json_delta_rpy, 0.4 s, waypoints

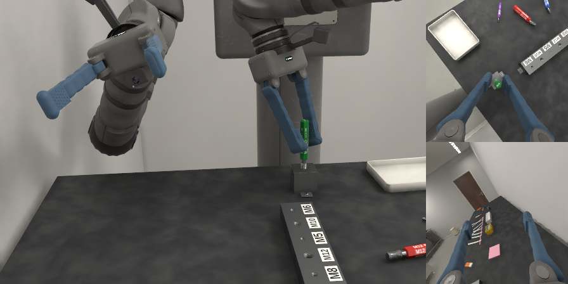R 637 -242 271, 100 0 -7, -2 -94 -34, 124. L 347 11 90, 25 31 -91, 77 -63 0, 25. Camera 1231 -57 421, -93 -9 -35, -8 100 -4

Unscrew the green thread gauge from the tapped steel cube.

{"right": {"position": {"x": 0.1, "y": 0.2, "z": -0.1}}, "left": {"position": {"x": -0.1, "y": -0.6, "z": -0.2}, "rotation": {"roll": -0.1, "pitch": 0.0, "yaw": -25.0}}}
